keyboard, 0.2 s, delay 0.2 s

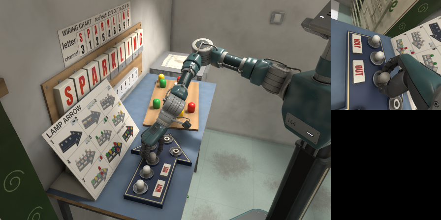R -28 698 722, -1 100 0, -79 0 -61, 35, tips 15 22 124, 24 72 126, 7 72 125, -10 41 66, -21 39 59. Base. Camera 758, 2 55 83, 100 -3 0

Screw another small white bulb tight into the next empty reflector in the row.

> q12
